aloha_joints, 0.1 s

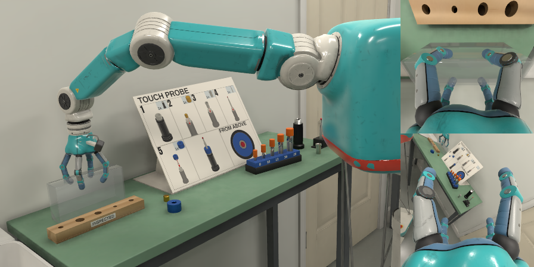R joints 16 37 20 117 -65 86 -122, 378 -257 309, 16 97 -17, 97 -19 -14, 126, tips 0 -73 123, 72 0 123, 0 72 123, -72 0 123. L joints 26 106 -80 60 138 -57 -57, 193 801 86, 0 0 -100, -100 8 0, 70, tips 0 43 123, 42 0 123, 0 -41 123, -40 0 123. Torso joints 516. Base. Camera -952 546 493, 97 -4 -26, -6 -100 -6
[0.459, 1.841, -1.395, 1.045, 2.410, -1.001, -0.992, 0.55, 0.000, 0.043, 0.123, 0.042, 0.000, 0.123, 0.000, -0.041, 0.123, -0.040, 0.000, 0.123, 0.276, 0.652, 0.343, 2.036, -1.137, 1.495, -2.136, 1.00, 0.000, -0.073, 0.123, 0.072, 0.000, 0.123, 0.000, 0.072, 0.123, -0.072, 0.000, 0.123, 0.516, 0.000, 0.000, 0.000]

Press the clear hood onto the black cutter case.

[0.469, 1.880, -1.382, 1.072, 2.399, -1.023, -0.980, 0.44, 0.000, 0.013, 0.113, 0.001, 0.000, 0.105, 0.000, 0.002, 0.104, 0.001, 0.000, 0.104, 0.275, 0.652, 0.345, 2.036, -1.135, 1.496, -2.137, 1.00, 0.000, -0.073, 0.123, 0.072, 0.000, 0.123, 0.000, 0.072, 0.123, -0.072, 0.000, 0.123, 0.516, 0.000, 0.000, 0.000]
